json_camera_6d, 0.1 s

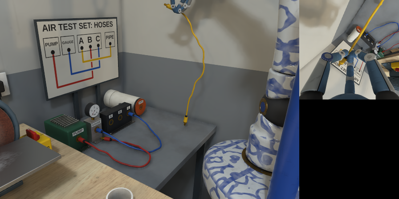R 106 -348 911, -30 62 72, -51 54 -67, 1, tips 0 -10 146, 6 6 145, -2 6 146. Base. Camera 506, 1 -93 -36
{"arm": {"position": [0.106, -0.348, 0.911], "rotation": [0.808, 0.568, -0.155, -0.507, 0.538, -0.674], "gripper": 0.001, "thumb": [0.000, -0.010, 0.146], "index": [0.006, 0.006, 0.145], "middle": [-0.002, 0.006, 0.146]}, "base": [0.000, 0.000, 0.000]}

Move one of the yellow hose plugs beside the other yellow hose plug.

{"arm": {"position": [0.091, -0.356, 0.941], "rotation": [0.814, 0.568, -0.122, -0.493, 0.564, -0.663], "gripper": 0.049, "thumb": [0.000, 0.024, 0.120], "index": [-0.029, -0.016, 0.108], "middle": [0.034, -0.019, 0.102]}, "base": [0.000, 0.000, 0.000]}
